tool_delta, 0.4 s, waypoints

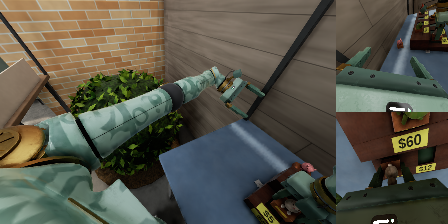R 351 427 49, -1 100 0, 42 0 -91, 46. L 360 303 369, 74 31 -59, -66 47 -58, 110. Base. Camera 1281, 0 68 73, 100 0 0

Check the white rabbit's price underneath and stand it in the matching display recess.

R498498509500500500490 L500500500 B500500500
